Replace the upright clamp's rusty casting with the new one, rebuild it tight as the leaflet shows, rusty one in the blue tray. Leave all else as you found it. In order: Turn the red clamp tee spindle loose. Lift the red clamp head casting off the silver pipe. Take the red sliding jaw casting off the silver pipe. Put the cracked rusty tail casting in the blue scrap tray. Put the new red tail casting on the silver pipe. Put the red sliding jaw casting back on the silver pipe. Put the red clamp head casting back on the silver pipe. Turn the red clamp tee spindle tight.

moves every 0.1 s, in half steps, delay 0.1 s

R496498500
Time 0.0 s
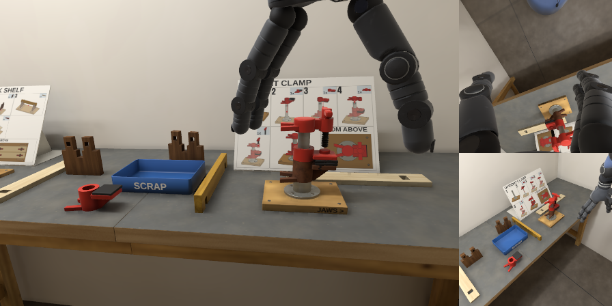C516 R525515324501600500421501561152t500408677i515590678m485590678e573394234

B503501503
B512505512
R498498502 B523510522
B532514530
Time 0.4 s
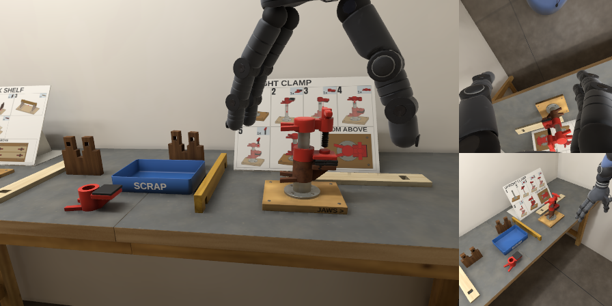C516 R522514333501600501419500558152t500408677i515590678m485590678e573394245

B537517536
B538517538
B536516536
B530513529
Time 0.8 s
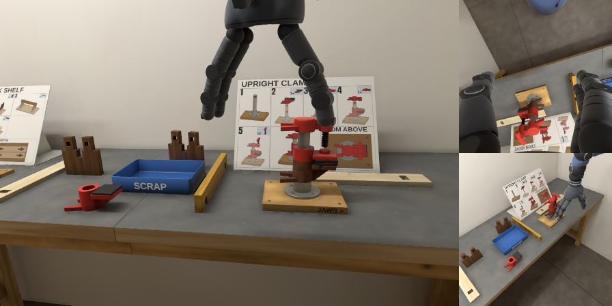C516 R511515363501600500413501549152t500408677i515590678m485590678e571394280

B520509519
B509504509
hold
hold
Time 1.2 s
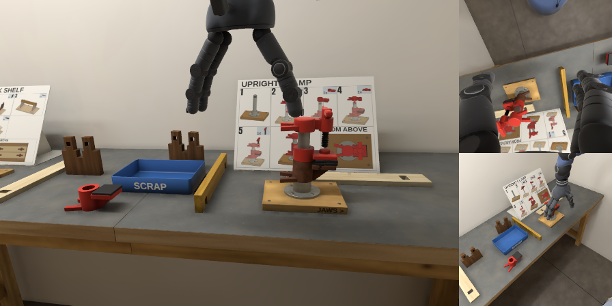C516 R507515372501600500411501546152t500408677i515590678m485590678e570393290

hold
hold
R515494517500498500500t500505500i500495500m500495500
R536486527500494500500t500512500i500488500m500488500
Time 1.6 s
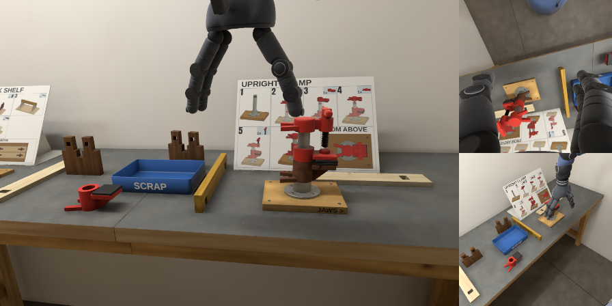C516 R507515372501600500411501546152t500408677i515590678m485590678e569394291

R555482540500490500500
R568482551500488500500t500510499i500490499m500490499e498498502
R577486560500484500500t500507499i500489499m500489499e494498506
R579490562502482498500t500507500i500489500m500489500e493502513
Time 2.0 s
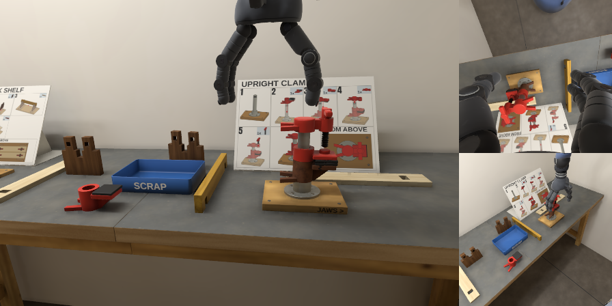C516 R520511381500600499408500539132t500422677i515576678m485576678e570393290

R581496562502482498500t500506500i500488500m500488500e491506517
R581496562502482498500t500507500i500487500m500487500e488508523
R581498562502482498500t500507500i500488500m500488500e486512527
R579496560502484498500t500508500i500488500m500488500e483512533
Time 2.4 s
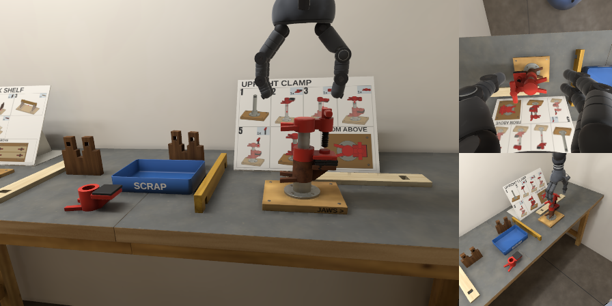C516 R538511395500600499403500526108t500430677i515561678m485561678e568394293

R570496553502486498500t500508500i500488500m500488500e483512533
R558498544502490498500t500509500i500488500m500488500e484512529
R538506529502494498500t500509500i500488500m500488500
R521514516t500510500i500488500m500488500
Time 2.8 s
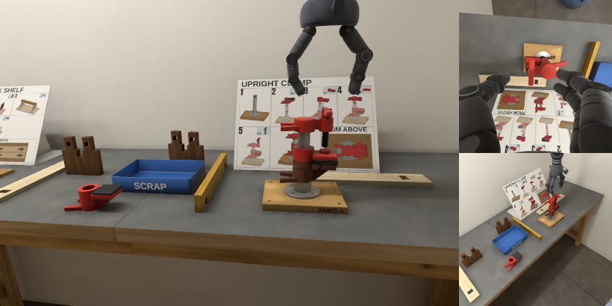C516 R553511406499600499401499516081t500441677i515545678m485545678e564396300

R506510506t500510500i500488500m500488500
Rt500511500i500495500m500495500
R496496500t500512500i500495500m500495500
Rt500512500
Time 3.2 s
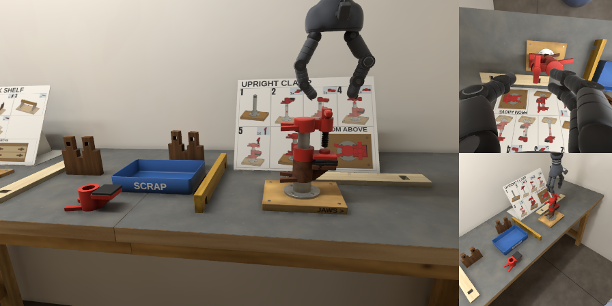C516 R555513407500600500401500516061t500452677i515536678m485536678e564397301

Rt500507500i500499500m500499500
Rt500507499i500493499m500493499
Rt500503500i500499500m500499500
Rt500507499i500495499m500495499
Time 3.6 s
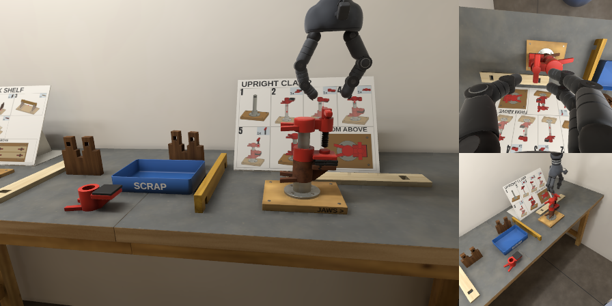C516 R555513407500600500401500516046t500463676i515532678m485532678e564397301

Rt500516496i500490497m500490497
Rt500501500i500502500m500502500
R496496498
R492494499i500507502m500507502
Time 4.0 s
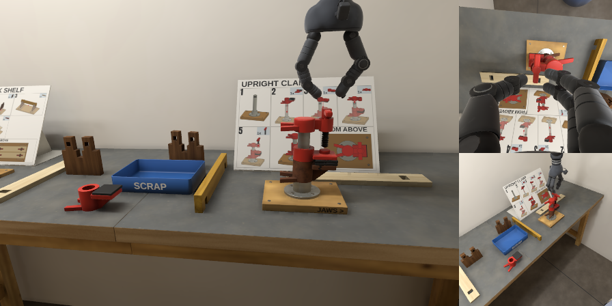C516 R555513407500600500401500516034t500471675i515528677m485528677e564397301

hold
hold
hold
R495508490500498500500t500504500i500495500m500495500
R493520485
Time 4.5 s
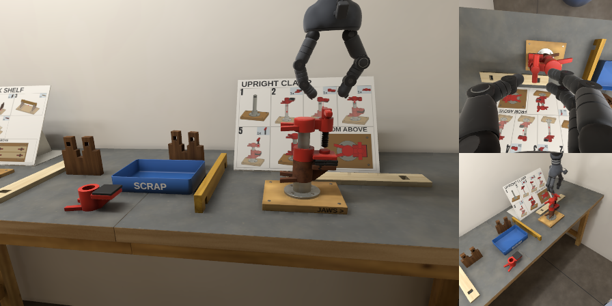C516 R554513407500600500401500516044t500466676i515532678m485533678e563397301

R495530486t500504500i500495500m500495500
R498530494t500504500i500495500m500495500
R498526498t500504500i500495500m500495500
R496518498t500504500i500495500m500495500
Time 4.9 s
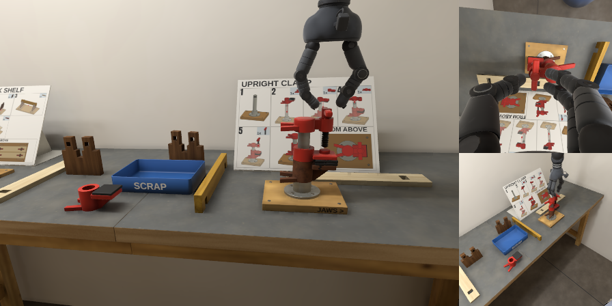C516 R554519405500600500401500515034t500471676i515527678m485527678e566400300

Rt500504500i500495500m500495500
R496498498t500504500i500495500m500495500
Rt500504500i500495500m500495500
Rt500504500i500495500m500495500
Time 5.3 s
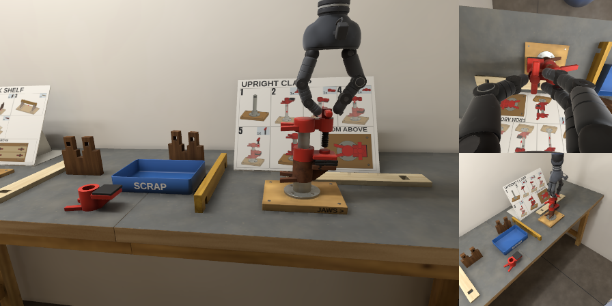C516 R554521405500600500401500515022t500476676i515520678m485520678e566401300

Rt500504500i500495500m500495500
Rt500499500i500495500m500495500
Ri500495500m500495500
Rt500503499i500497499m500498499
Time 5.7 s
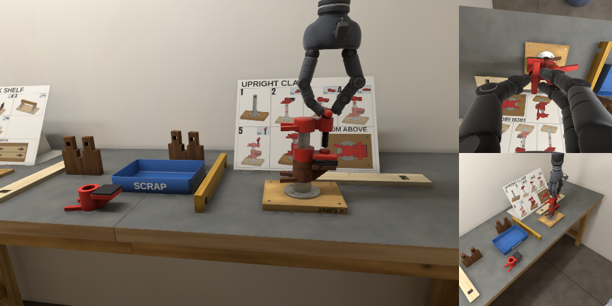C516 R554521405500600500401500515016t500478676i515516678m485515678e566401301

Rt500516494i500490495m500490495
R498498498500498500500t500527488i500482491m500482491
R498496498500478500500t500530486i500478490m500478490
R498496498500452500500t500528486e500508504
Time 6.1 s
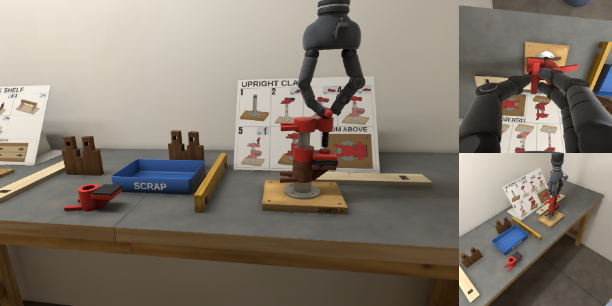C516 R554522405500600500401500515012t500480676i515514677m485514677e566401301

R496496500502424500500i500477489
R496494500502406500500t500527487
R496496500502398498500
R496496500502396498500
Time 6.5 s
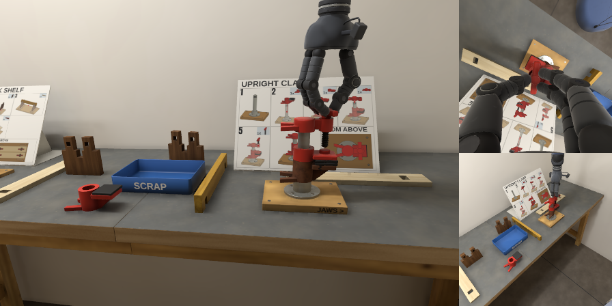C516 R554522405500600500410500457011t500481675i515514677m485513677e564398301

R494494500500396500500e471470512
R494496500500396500500
R494496500502396500500
R494496500502396500500e469470510
